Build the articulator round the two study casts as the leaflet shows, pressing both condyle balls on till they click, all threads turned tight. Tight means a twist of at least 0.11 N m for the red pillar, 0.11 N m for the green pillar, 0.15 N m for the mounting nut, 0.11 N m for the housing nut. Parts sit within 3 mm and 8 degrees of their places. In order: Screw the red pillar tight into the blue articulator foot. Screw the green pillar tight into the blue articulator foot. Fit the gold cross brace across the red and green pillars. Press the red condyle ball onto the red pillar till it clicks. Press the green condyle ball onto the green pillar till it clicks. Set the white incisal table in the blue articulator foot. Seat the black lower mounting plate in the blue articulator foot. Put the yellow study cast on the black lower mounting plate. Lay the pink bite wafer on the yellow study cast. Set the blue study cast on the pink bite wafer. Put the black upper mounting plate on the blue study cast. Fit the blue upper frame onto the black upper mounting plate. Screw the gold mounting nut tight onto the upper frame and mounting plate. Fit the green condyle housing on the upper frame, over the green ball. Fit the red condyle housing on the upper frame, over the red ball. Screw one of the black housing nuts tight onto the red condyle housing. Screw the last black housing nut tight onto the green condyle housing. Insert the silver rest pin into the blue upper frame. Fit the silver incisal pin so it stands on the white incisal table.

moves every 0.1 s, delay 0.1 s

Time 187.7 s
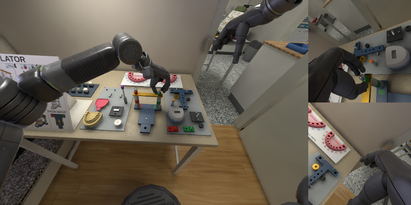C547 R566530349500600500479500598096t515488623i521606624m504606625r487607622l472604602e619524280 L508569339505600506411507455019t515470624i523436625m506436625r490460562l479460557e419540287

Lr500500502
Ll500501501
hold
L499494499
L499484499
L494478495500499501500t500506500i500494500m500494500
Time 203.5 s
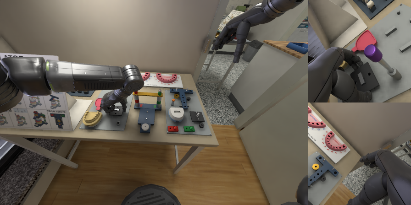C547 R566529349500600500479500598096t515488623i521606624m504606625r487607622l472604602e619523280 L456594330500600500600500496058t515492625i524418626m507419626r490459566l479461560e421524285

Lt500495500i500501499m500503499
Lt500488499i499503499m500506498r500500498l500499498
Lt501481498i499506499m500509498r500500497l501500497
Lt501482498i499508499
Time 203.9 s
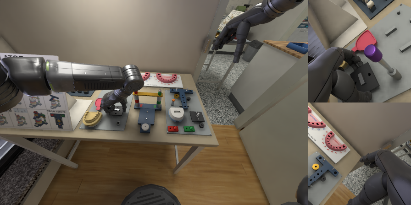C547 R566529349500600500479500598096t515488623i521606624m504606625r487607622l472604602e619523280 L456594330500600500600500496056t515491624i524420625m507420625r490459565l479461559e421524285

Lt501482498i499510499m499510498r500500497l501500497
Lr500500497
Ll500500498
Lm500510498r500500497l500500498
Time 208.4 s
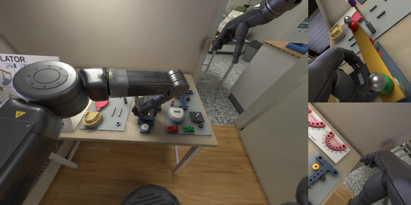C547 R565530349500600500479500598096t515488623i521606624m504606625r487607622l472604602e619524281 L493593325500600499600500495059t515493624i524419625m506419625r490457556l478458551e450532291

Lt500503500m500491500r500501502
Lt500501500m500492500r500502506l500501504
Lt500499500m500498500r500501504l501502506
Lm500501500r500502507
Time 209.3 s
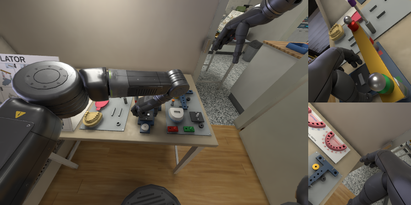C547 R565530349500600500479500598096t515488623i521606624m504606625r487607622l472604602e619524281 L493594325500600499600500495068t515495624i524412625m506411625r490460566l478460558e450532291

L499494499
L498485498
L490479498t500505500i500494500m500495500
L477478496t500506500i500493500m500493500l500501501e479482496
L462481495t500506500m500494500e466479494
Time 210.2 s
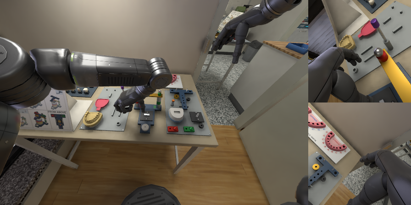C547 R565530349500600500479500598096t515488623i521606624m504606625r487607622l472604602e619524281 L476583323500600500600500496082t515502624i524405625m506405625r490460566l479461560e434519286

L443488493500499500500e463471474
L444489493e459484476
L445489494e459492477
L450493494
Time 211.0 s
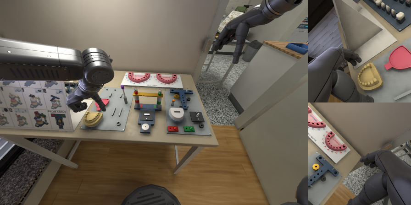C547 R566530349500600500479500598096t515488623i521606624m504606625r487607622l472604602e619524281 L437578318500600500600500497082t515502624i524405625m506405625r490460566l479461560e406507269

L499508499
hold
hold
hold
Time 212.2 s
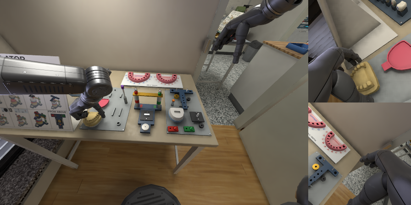C547 R566530349500600500479500598096t515488623i521606624m504606625r487607622l472604602e619524281 L434591318500600500600500498082t515502624i524405625m506405625r490460566l479461560e403512271

L498505499e503500502
L499503499500500500500
hold
hold
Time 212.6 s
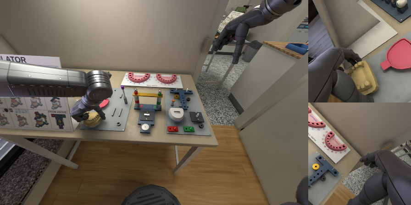C546 R566530350500600500479500598096t515488623i521606624m504606625r487607622l472604602e619524281 L433593318500600500600500498082t515502624i524405625m506405625r490460566l479461560e404513272

hold
Lt500495500i500505500m500505500
hold
Lt500495500i500505500m500505500
Lt500495500i500505500m500505500
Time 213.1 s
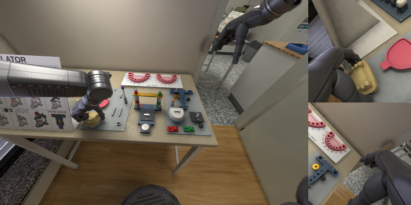C546 R566530350500600500479500598096t515488623i521606624m504606625r487607622l472604602e619524281 L433593318500600500600500498074t515498624i524409625m506409625r490460566l479461560e404513272

Lt500499500i500501500m500505500
Lt500498500m500501500
Lt501489501i500504501m500503500r500500499l500499499
Lt501480500i499509500m500507499r500500497l501500497
Lt501475499i499512500m500510499
Lt501477499m500511499r500500497l501499497
Li499512500r500500497l501499497
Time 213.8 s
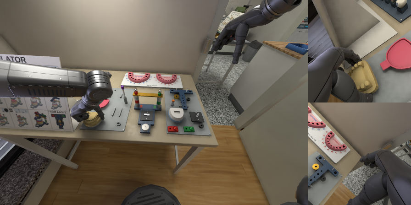C546 R566530350500600500479500598096t515488623i521606624m504606625r487607622l472604602e619524281 L433593318500600500600500498069t515495625i524411625m506411625r490460564l479461558e404513272

hold
Lt501477498r500500497l500500498
hold
Lr500499497l500500498
L499498499
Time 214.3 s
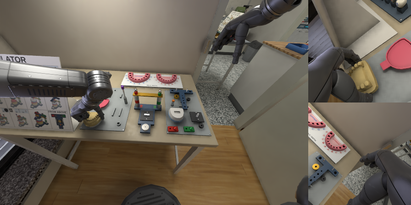C546 R566530350500600500479500598096t515488623i521606624m504606625r487607622l472604602e619524281 L433593318500600500600500498069t515495624i523411625m506411625r490460559l479460554e404513272

L499491499
L502483499r500499498l500499498
L511477500
L523476501
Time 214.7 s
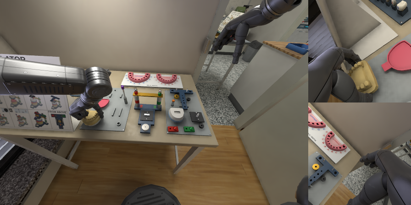C547 R566530350500600500479500598096t515488623i521606624m504606625r487607622l472604602e619524281 L433591318500600500600500498069t515495624i523411625m506411625r490459557l479460552e404512271

L537481504r499499499l500499499
L547488505
L553493505e544498520
L555493505e547498518
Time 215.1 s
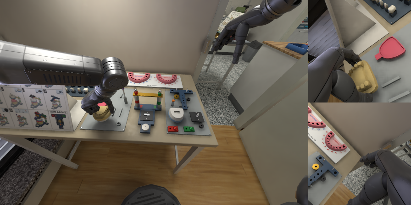C546 R566530350500600500479500598096t515488623i521606624m504606625r487607622l472604602e619524281 L449583320500600500600500498069t515495624i523411625m506411625r490458556l478458551e413510275

L555492505e548500516
L555492504e548503514
L554493504e544511514
L552493505e539523516
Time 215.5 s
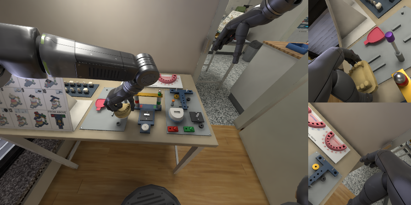C547 R566530349500600500479500598096t515488623i521606624m504606625r487607622l472604602e619524281 L468581322499600500600501498069t515495624i523411625m506411625r490458556l478458551e431509282

L548493505e535529516
L541496504e533528512
L532502502e530521508
L524509501
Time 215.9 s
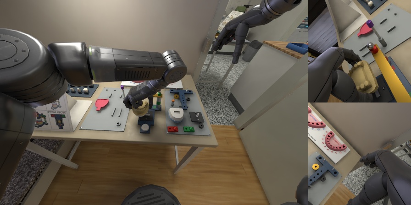C547 R565530349500600500479500598096t515488623i521606624m504606625r487607622l472604602e619524281 L489580325500600500600500498069t515495624i523411625m506411625r490458556l478458551e446519287

L513513500
L505512500
L499508499
hold
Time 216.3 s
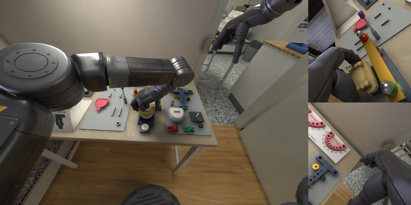C547 R565530349500600500479500598096t515488623i521606624m504606625r487607622l472604602e619524281 L494584325500600500600500498069t515495624i523411625m506411625r490458556l478458551e452524289

hold
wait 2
L499500499499501500500
L499502499498501501500
L499504499
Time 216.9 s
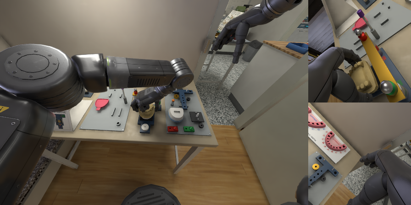C547 R565530349500600500479500598096t515488623i521606624m504606625r487607622l472604602e619524281 L494585325500600500600500497069t515495624i523411625m506411625r490458556l478458551e452524289

L499505498e504509503
L499505498e501510503
L499505498e501510503
L499503499
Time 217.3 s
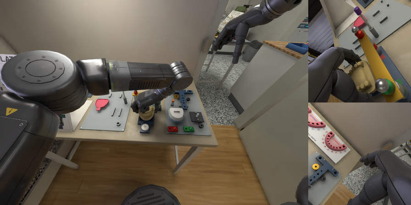C547 R565530349500600500479500598096t515488623i521606624m504606625r487607622l472604602e619524281 L494588325499600498600501497069t515495624i523411625m506411625r490458556l478458551e452527290

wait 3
L499500499t501488500i500507500m500506499
Lt500499500i500501500m500501500
Lt500501500i500499500m500499500
Lt500501500i500498500m500498500
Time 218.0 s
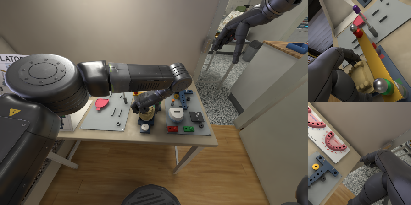C547 R565530349500600500479500598096t515488623i521606624m504606625r487607622l472604602e619524281 L494589326499600498600501497071t515497624i524410625m507410625r490458556l478458551e452528290

Lt500501500i500498500m500498500
Lt500502500i500497500m500497500
Lt500505500i500495500m500495500r500502502l500501501
Li500497500r500502506l501502505
Li500498500r500501505l500501504
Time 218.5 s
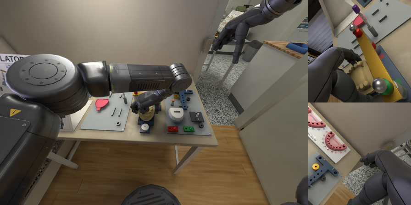C547 R565530349500600500479500598096t515488623i521606624m504606625r487607622l472604602e619524281 L494589325499600498600501497080t514501624i524405625m507406625r490459557l478459551e452528290

Lr500500504l500500505
Lt501500500r500500502l500501504
Lr500500502l501501504
Lr500500502
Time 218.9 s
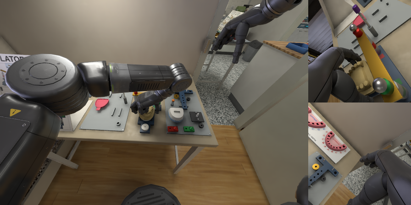C547 R565530349500600500479500598096t515488623i521606624m504606625r487607622l472604602e619524281 L494589325499600498600501497083t515503624i524404625m507404625r490460562l478460557e452528290

Lr500500502
Lr500500502
L500498499r500500502
L500490498r500500502
L499480498t500497500i500502500m500502500e503485496
L496468498t500494501e502472492
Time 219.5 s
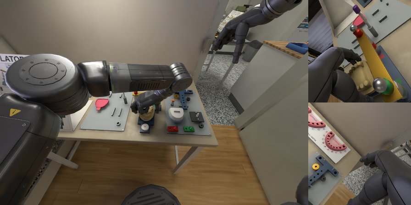C547 R565530349500600500479500598096t515488623i521606624m504606625r487607622l472604602e619524281 L494588325499600498600501497083t515503624i524404625m507404625r490460565l479461559e452528290

Re500500500 L490462498t500498500e498467489
L474469497i500501500m500501500e481472491
L456482497
L444496499e454487493
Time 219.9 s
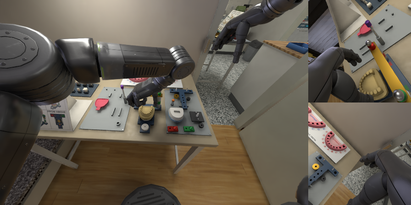C547 R565529349500600500479500598096t515488623i521606624m504606625r487607622l472604602e618523281 L490575325499600499600501497078t515499624i524406625m507406625r490460566l479461559e449516286

L441504502e459482488
L442507507501500500500e465480485
L444508512e466489487
L446508517
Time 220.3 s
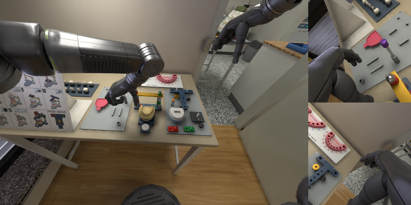C547 R566530349500600500479500598096t515488623i521606624m504606625r487607622l472604602e619523280 L468576326499600499600501497078t515500624i524406625m507406625r490460566l479461559e432510282

L447509522500499500500
L449509528
L453509531501500500500
L460511529
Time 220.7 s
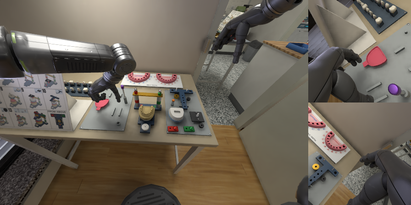C547 R566530349500600500479500598096t515488623i521606624m504606625r487607622l472604602e619523281 L447580334500600499600500497078t515500624i524406625m507406625r490460566l479461559e420512279

L469513524501500500500
L481517515
L491518507
L497513501
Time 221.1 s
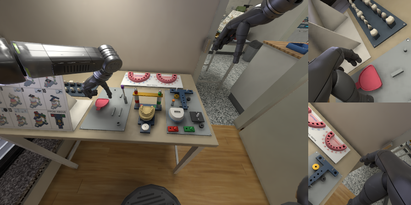C547 R566530349500600500479500598096t515488623i521606624m504606625r487607622l472604602e619524280 L435585344500600499600500497078t515500624i524406625m507406625r490460566l479461559e416518281

hold
hold
hold
L498506499
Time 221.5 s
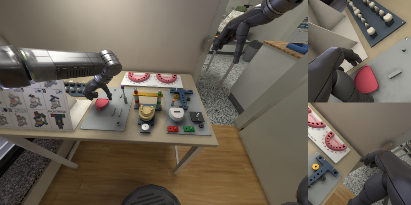C547 R566529349500600500479500598096t515488623i521606624m504606625r487607622l472604602e619524280 L434589345500600500600500497078t515500624i524406625m507406625r490460566l479461559e416520281

L497513499
L497516499
L498512499
L499507498
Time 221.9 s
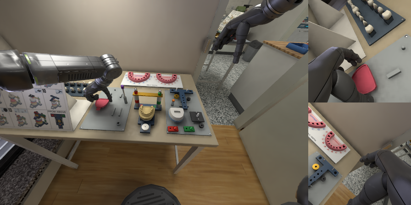C547 R566530349500600500479500598096t515488623i521606624m504606625r487607622l472604602e619523280 L433593345500600500600500497078t515500624i524406625m507406625r490460566l479461559e416522282

hold
hold
Lt500497500i500503500m500503500
Lt500494500i500505500m500505500
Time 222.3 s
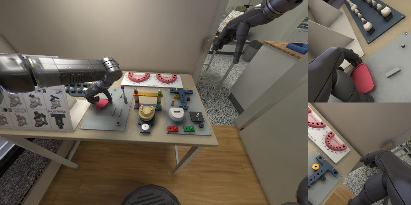C547 R566530349500600500479500598096t515488623i521606624m504606625r487607622l472604602e619523280 L433595345500600500600500497078t515500624i524407625m507406625r490460566l479461559e415523282

Li500505500m500505500
Lt500495500i500505500m500505500
Lt500495500i500505500m500505500
Lt500495500i500505500m500505500
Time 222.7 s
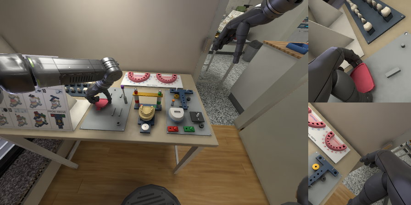C547 R566530349500600500479500598096t515488623i521606624m504606625r487607622l472604602e619524280 L433595345500600500600500497066t515494624i524413625m506412625r490460566l479461559e415523282

Lt500499500i500501500m500505500
Lt500499500m500501500
Lt500492500i500503500m500502500r500500499
Lt500486500i500506500m500504499r500500497l500500497
Lt501483499i499507500m500506499l501500497
Lt501485499i499508500m500507499r500500497
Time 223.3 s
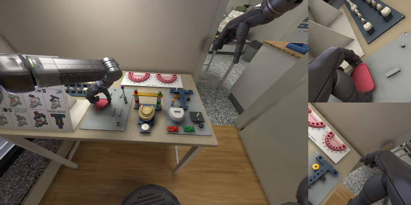C547 R566530349500600500479500598096t515488623i521606624m504606625r487607622l472604602e619524280 L433595345500600500600500497062t515492624i524414625m506415625r490460565l479461559e415523282

Lt501485499i499509500m500508499r500500497l501499498
Ll501499498
Lr500500497l500500498
Lr500500497l500500498
L499495499
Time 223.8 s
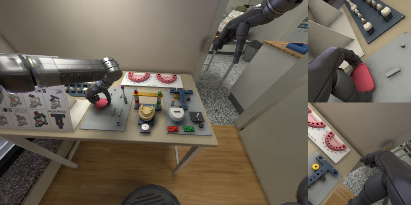C547 R566530349500600500479500598096t515488623i521606624m504606625r487607622l472604602e619524280 L433595345500600500600500497061t515491624i524415626m507415625r490460561l479460555e415523282

L499488499r500499497l500499498
L502478497
L506471494
L515472486r500499499l500499499
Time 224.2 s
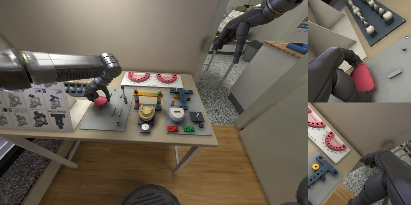C547 R566530349500600500479500598096t515488623i521606624m504606625r487607622l472604602e619523280 L434590344500600500600500497061t515491624i524415626m507415625r490459557l478459552e415521281

L526478477
L537484470e511485498
L543488469r499499499e518486501
L546489471e522489503
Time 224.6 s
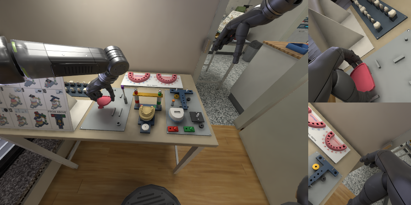C546 R566530349500600500479500598096t515488623i521606624m504606625r487607622l472604602e619524281 L445582336500600500600500497061t515491624i524415626m507415625r490458557l478458551e417516280

L547491475e527492505
L549490480e534492506
L550490485e538492505
L552490488500501500500
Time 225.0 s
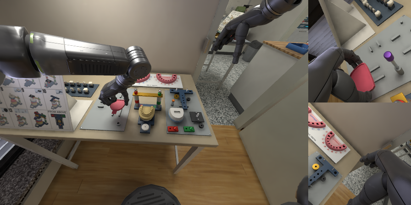C547 R566530349500600500479500598096t515488623i521606624m504606625r487607622l472604602e619524280 L464578327499600500600501497061t515491624i524415626m507415625r489458556l478458551e427511281

L551490493e539509510
L548491497e535521513
L543494500e533524512
L535499501e533516507
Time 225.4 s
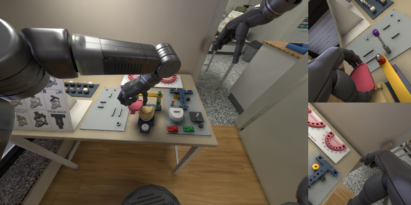C547 R566530349500600500479500598096t515488623i521606624m504606625r487607622l472604602e619523281 L484574325499600500600501496061t515491624i524415626m507415625r489458556l478458551e442513285

L527504501
L517511500
L508513500
L501511500
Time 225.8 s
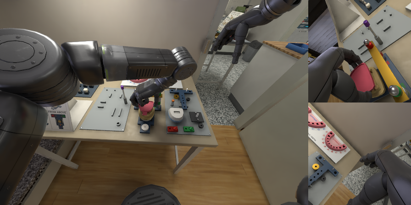C546 R565530349500600500479500598096t515488623i521606624m504606625r487607622l472604602e619524281 L494578326499600500600501496061t515491624i524415626m507415625r489458556l478458551e452519287

hold
hold
hold
L500499498
L499501498
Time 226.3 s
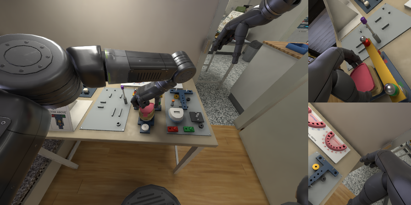C546 R565530349500600500479500598096t515488623i521606624m504606625r487607622l472604602e619524281 L494580326499600500600501496061t515491624i524415626m507415625r489458556l478458551e453520288

L498504498501499500500
L498505499e499509503
L499505499501500500500e498510503
L499505499e500509503
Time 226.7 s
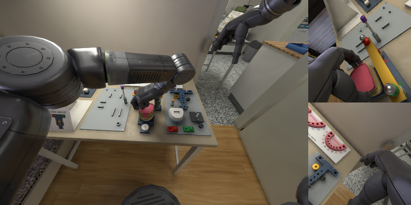C547 R565530349500600500479500598096t515488623i521606624m504606625r487607622l472604602e619524281 L494581326499600501600501497061t515491624i524415626m507415625r489458556l478458551e452522288

L499504499e500507502
L499503498
hold
hold
